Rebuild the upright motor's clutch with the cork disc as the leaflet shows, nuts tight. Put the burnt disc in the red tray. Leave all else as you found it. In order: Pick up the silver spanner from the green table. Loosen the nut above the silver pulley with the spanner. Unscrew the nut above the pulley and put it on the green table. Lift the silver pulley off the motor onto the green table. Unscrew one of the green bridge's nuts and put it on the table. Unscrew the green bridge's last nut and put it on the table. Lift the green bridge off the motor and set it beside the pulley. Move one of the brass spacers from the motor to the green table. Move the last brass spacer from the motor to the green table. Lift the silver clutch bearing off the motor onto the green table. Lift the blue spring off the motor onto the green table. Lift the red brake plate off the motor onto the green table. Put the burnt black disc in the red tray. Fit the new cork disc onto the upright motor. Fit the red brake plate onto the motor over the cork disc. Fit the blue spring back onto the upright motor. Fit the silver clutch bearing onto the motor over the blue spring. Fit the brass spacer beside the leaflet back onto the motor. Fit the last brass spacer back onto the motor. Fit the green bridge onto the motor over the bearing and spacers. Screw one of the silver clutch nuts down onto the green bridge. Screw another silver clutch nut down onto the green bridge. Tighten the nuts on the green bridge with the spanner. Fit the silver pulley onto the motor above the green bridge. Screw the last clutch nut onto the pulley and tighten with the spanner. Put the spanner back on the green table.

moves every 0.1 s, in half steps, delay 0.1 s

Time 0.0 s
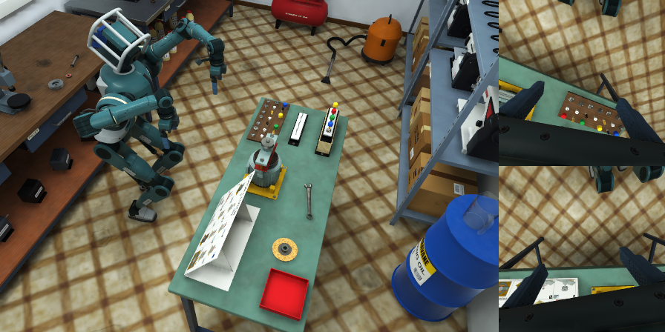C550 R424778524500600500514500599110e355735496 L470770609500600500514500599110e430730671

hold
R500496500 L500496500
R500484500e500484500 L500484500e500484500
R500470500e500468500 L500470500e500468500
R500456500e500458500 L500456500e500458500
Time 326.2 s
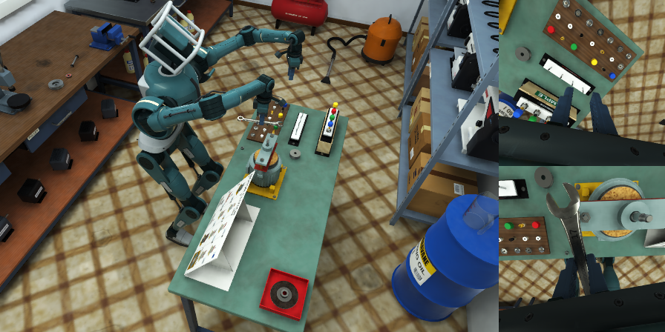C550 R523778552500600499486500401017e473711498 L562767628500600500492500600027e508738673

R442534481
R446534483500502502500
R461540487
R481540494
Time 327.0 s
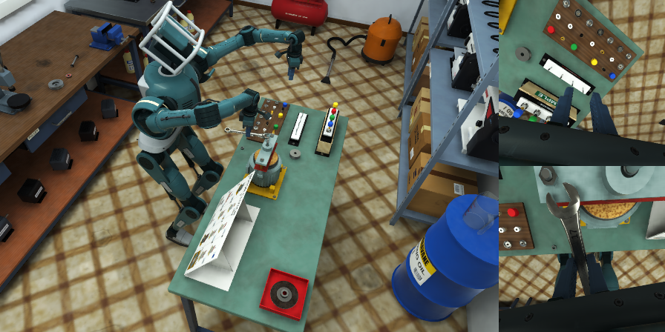C550 R510792547500600500484500401017e470713489 L562767628500600500492500600027e508738673

hold
hold
R502500500
R506500501
R510500501
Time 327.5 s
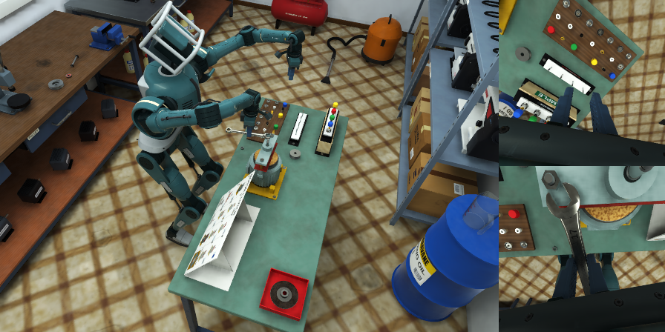C550 R512792547500600500484500401017e470713490 L562767628500600500492500600027e508738673

R510498501
R510498501
R510500501
R510500501
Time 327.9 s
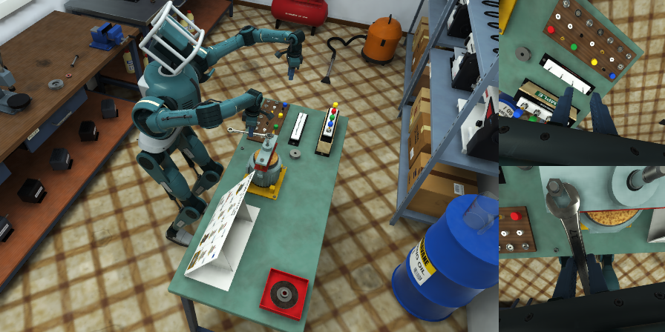C550 R513792548500600500484500401017e471714490 L562767628500600500492500600027e508738673

R510500501
R508498501
hold
hold
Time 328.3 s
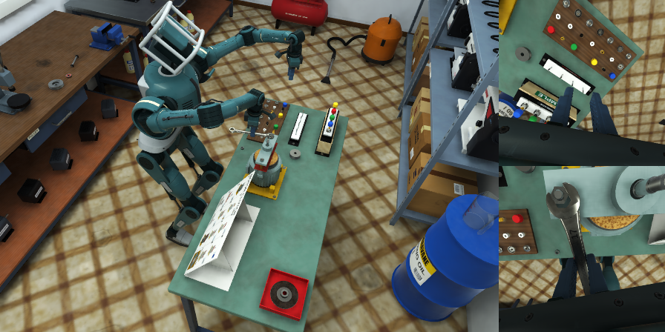C550 R516792548500600500484500401017e472715491 L562767628500600500492500600027e508738673

hold
R501500510500514500500
R504500522500530500500
R506500526500536500500
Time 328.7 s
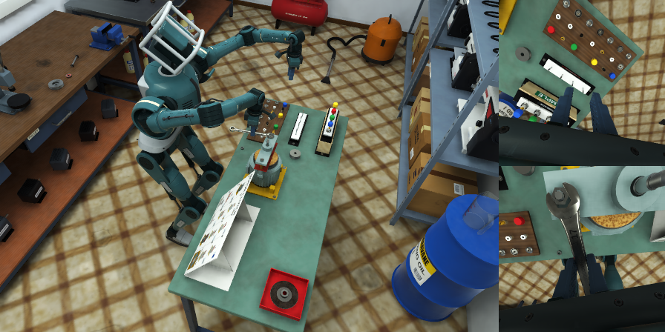C550 R516792549500600500478500403017e472715492 L562767628500600500492500600027e508738673

R508500527500536500500
R510498525500536500500e507492532
R512498525502536500500e505490532
R514498525502538500500e507494530
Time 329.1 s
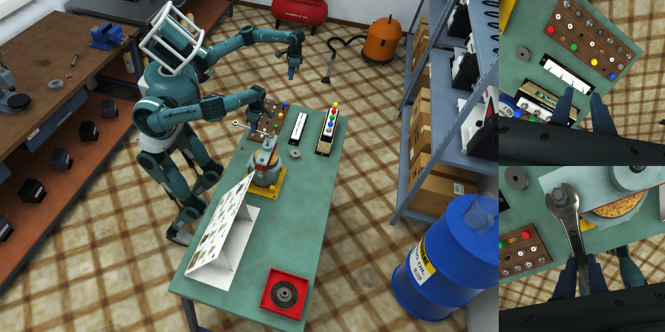C550 R517792555500600499454499411017e474713499 L562767628500600500492500600027e508738673

R516498525502538500500
R518498525500538500500
R520498522500538500500
R522498522500538500500
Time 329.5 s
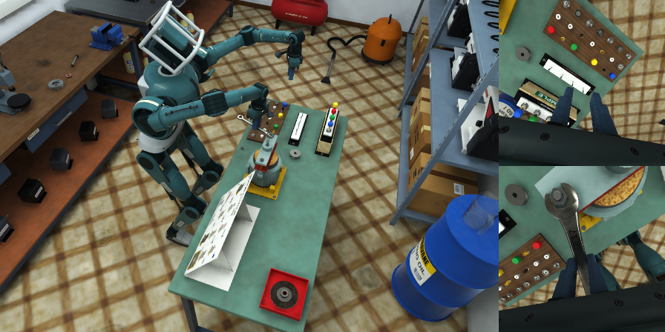C550 R520792559500600499433499426017e475712505 L562767628500600500492500600027e508738673

R524500520502538500500
R526500520502538498500
R526500518502536498500
R521500512502526498500
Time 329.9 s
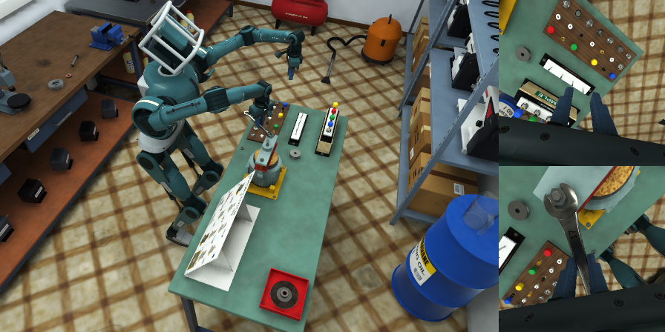C550 R524792563499600500417499445018e477713510 L562767628500600500492500600027e508738673

hold
hold
hold
R517500509502518498500
R525500512502530498500
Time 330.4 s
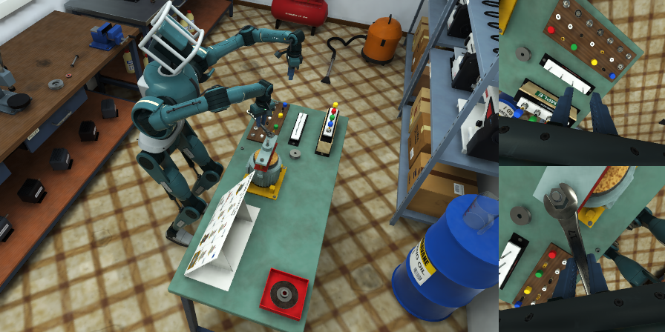C550 R525792564499600500413499450018e477714512 L562767628500600500492500600027e508738673

R521500510502524498500
R514500505502512498500
hold
hold
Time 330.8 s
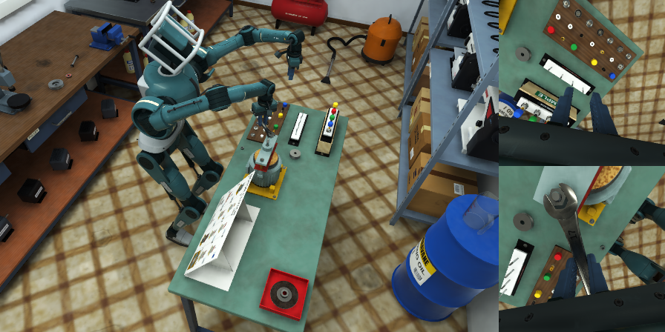C550 R527792565499600500408499460018e478714515 L562767628500600500492500600027e508738673

R500498498502492498500
R492498495502482498500
R484500499500484500500
R479500512
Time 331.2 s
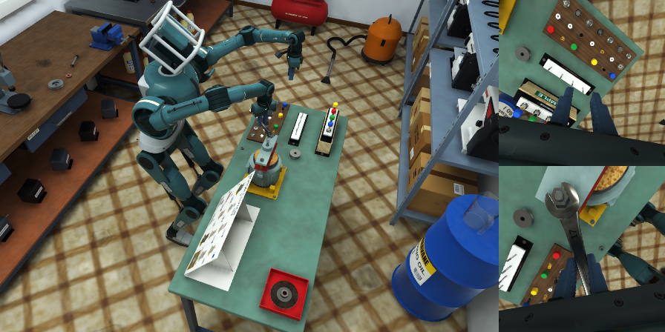C550 R526792565500600500411500454017e477714513 L562767628500600500492500600027e508738673

R478498520
R476496524
R476486522
R479474516
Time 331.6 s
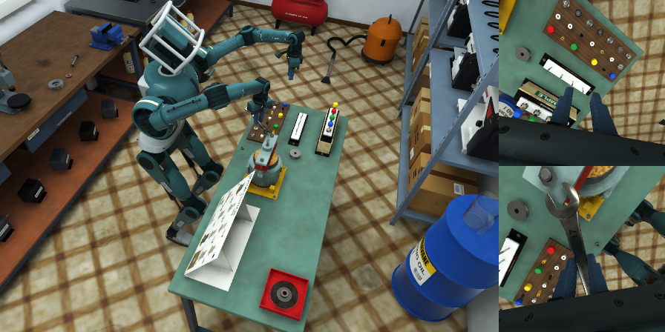C550 R521791570500600500412500452017e476711515 L562767628500600500492500600027e508738673

R481462494
R479454466
R466450433
R452454406
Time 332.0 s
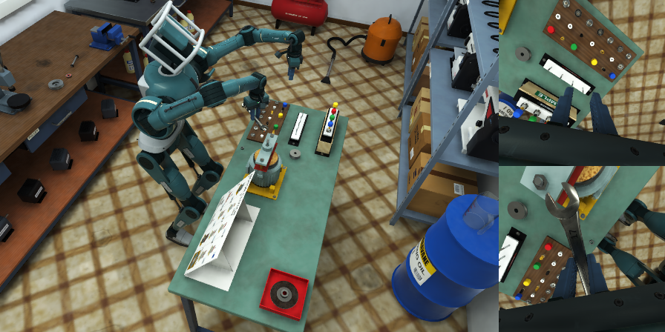C550 R517783566500600500412500452017e473707511 L562767628500600500492500600027e508738673

R446464390
R448474384
R456480381e428484406
R463484377
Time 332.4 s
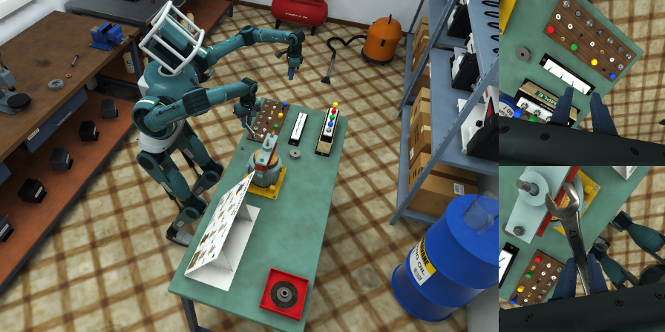C550 R506776542500600501412500452017e460700491 L562767628500600500492500600027e508738673

R471486372498498500500
R479488371
R483488369
R485486369
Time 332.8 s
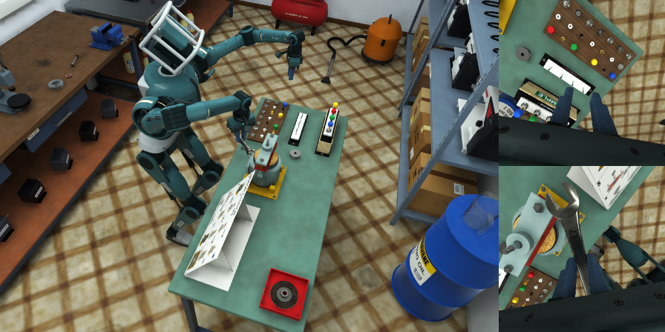C550 R499773512500600500413500452017e441702467 L562767628500600500492500600027e508738673

R485484371e432544432
R483482371e434550437
R480482379e441556445
R479482391
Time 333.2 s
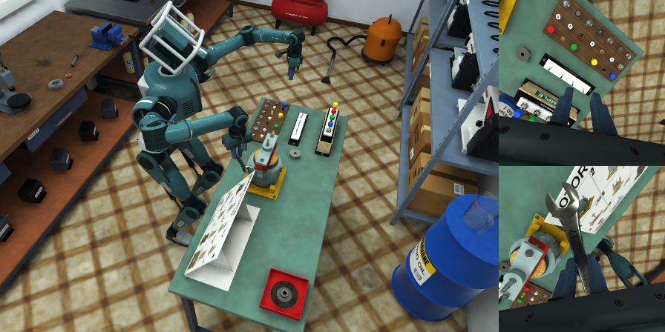C550 R496770488500600501413500452017e430710457 L562767628500600500492500600027e508738673

R483484415
R489488445
R496494472
hold
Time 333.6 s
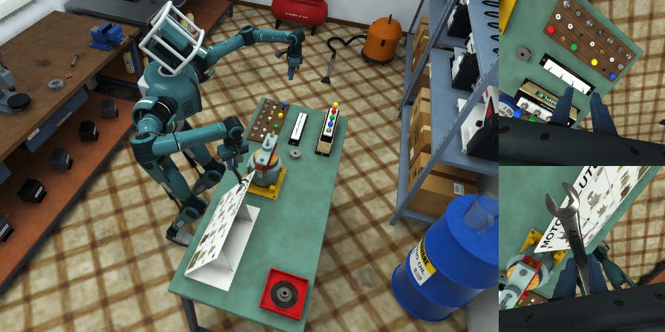C550 R492767473500600500412500452017e421717451 L562767628500600500492500600027e508738673

hold
hold
B500498500
B500492500
R500500498 B500485500
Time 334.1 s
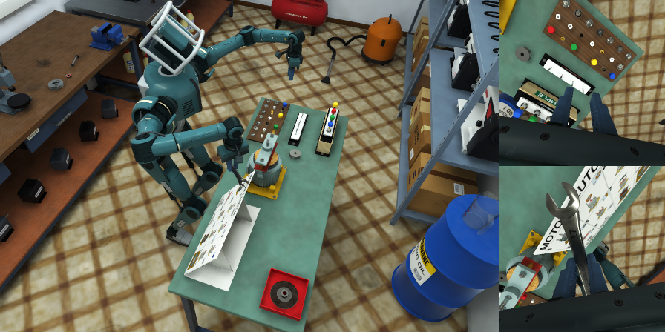C550 R492767472499600500412499452017e421717450 L562767628500600500492500600027e508738673

B501477500
B501472500
B501468500
B500468500
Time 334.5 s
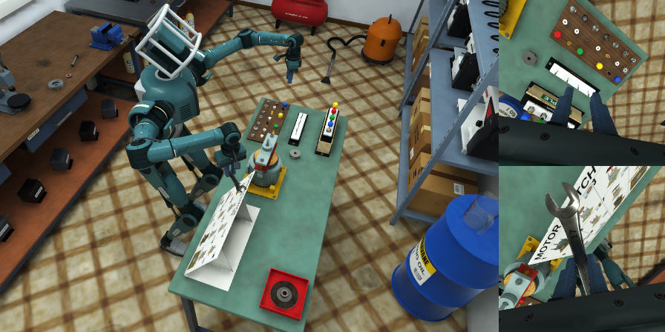C550 R490767464499600500412499452017e418717442 L560767620500600500492500600027e505738665

B500469500
B501474500
B501479500
B500486500
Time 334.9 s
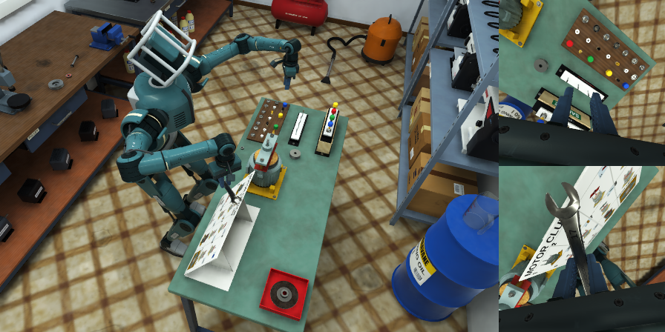C550 R485767451500600500412500452017e414717429 L555767607500600500492500600027e501738652

hold
hold
hold
hold
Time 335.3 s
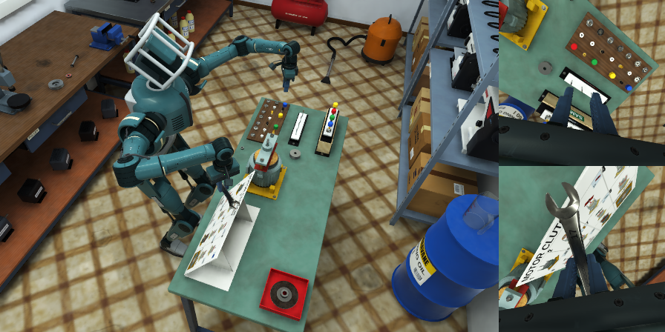C550 R484767448499600500412500452017e413717426 L554767604500600500492500600027e500738649

hold
L505516484498474504500
L509538467497444510540
L514560451495420514540
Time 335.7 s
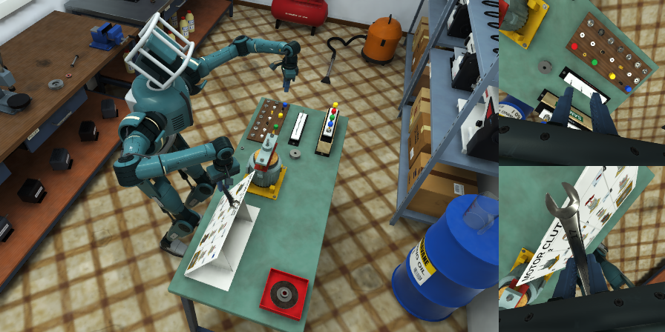C550 R484767448499600500412500452017e413717426 L555768603499600500485500599027e501738648

L517574440493404517540
L517582438489396515539
L519588438485392511500
L519592440483392508500
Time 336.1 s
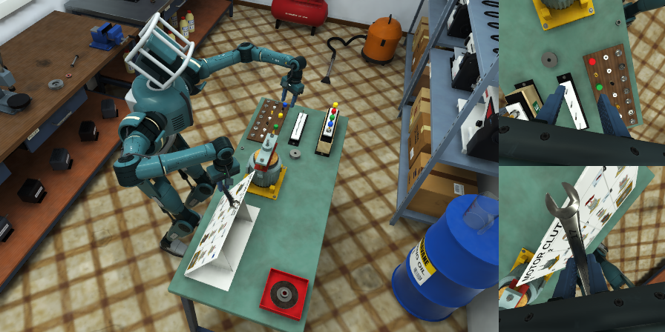C550 R484767448499600500412499452017e413717426 L558783591490599490427500568055e505744642

L521592442480392506500e495536510
L523592446480392500500e489532517
L524592452480392496500
L521588462481398492500
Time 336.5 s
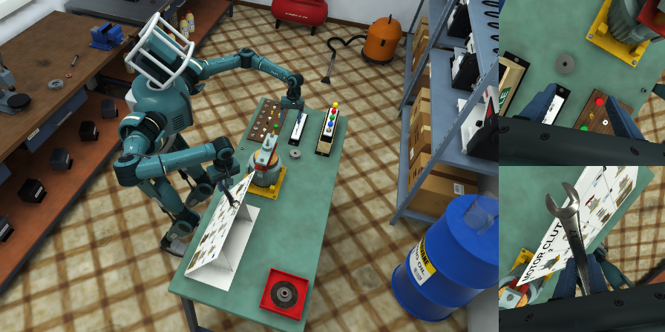C550 R484767448499600500412500452017e413717426 L563803578501596472400500495076e505752643

L520582470483404489500
L514578475485408487500
L510574479487414487500e497556490
L507568483491424487500e494582480
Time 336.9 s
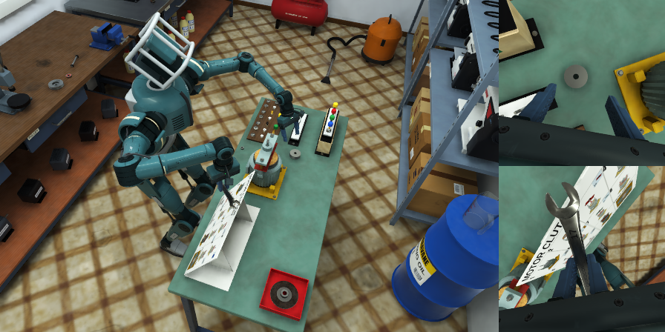C550 R484767448499600500412499452017e413717426 L567821571529591471428501430076e504759644

L507554491493438489500e494566480
L506532496495458492500e500532482
L502514498498480496500e501514490
hold
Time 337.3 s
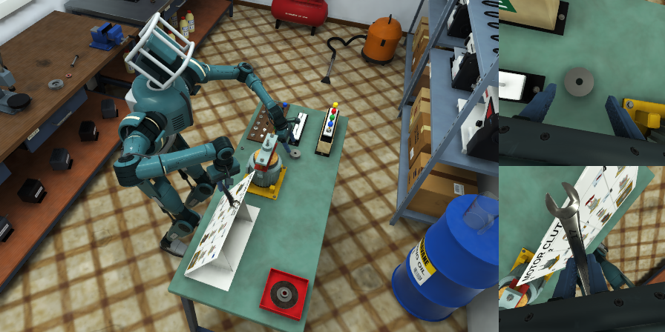C550 R484767448499600500412500452017e413717426 L568833569547587483466500406076e503771640

L500500502
hold
L506508501
L514526499502500500500
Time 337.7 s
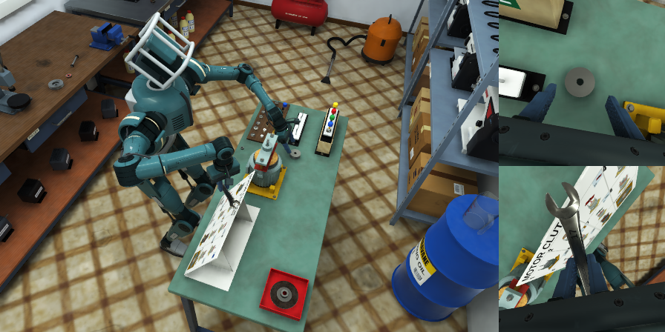C550 R484767448499600500412499452017e413717426 L568833569547587484469500405076e503772640

L522542498
L528550496
L526546494
L520538494
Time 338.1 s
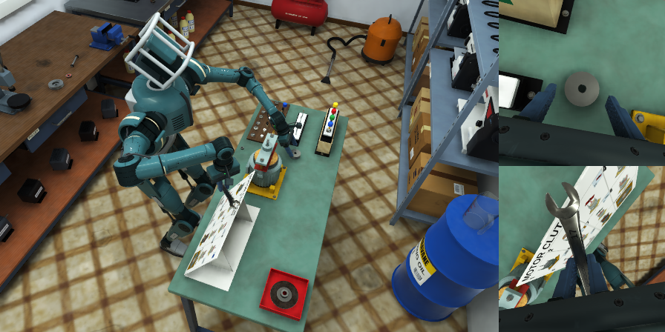C550 R484767448499600500412499452017e413717426 L573841568547587485469500405076e504775636

L514522497
L506510497
L502502500
hold
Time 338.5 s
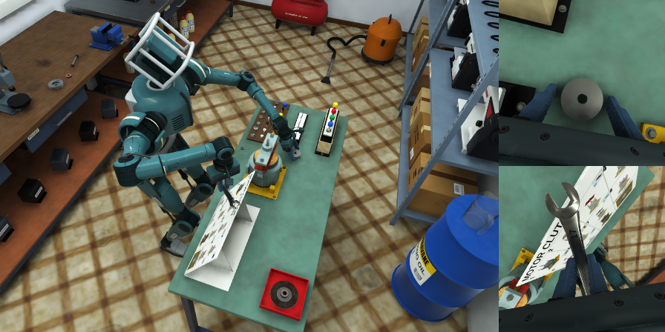C550 R484767448499600500412499452017e413717426 L576846567547587485469500405076e505778632

L500500502500500500460
L500500500500500500460
L500500500500500500460
L500500500500500500460
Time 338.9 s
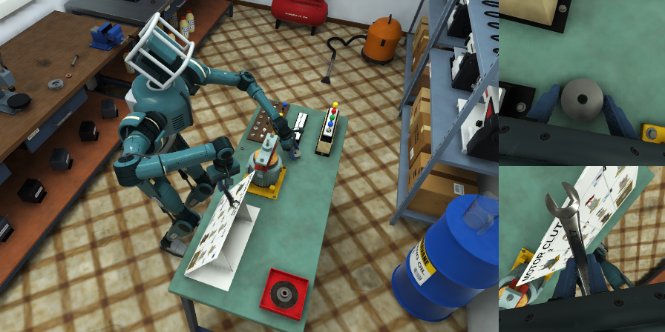C550 R484767448499600500412499452017e413717426 L576846567547587485469500405061e505778632

L500500500500500500460
L500500500500500500490
L500500500500500500490
L500500500500500500490
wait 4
L500480500
L496456500
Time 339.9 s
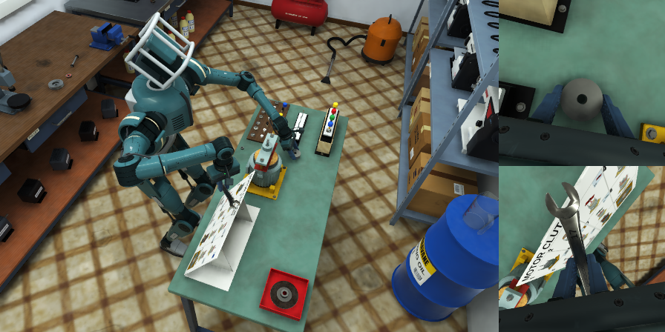C550 R484767448499600500412499452017e413717426 L576846567547587485469500405057e505778632

L486422499
L472398500
L462384501
L460382497e499450530
